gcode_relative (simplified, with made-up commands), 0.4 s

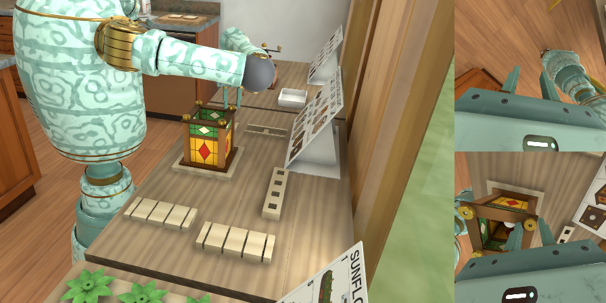R 418 -170 1002, -1 0 -100, 90 -43 -1, 33. L 301 406 1042, 2 0 -100, -16 -99 -1, 42. Base. Camera -228 -1060 1468, 50 70 -51, 82 -57 3

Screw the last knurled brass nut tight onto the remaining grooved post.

T1 G91 G1 X-0.1 Y0.2 Z-0.4 A0.0 B0.0 C12.7 S0.1
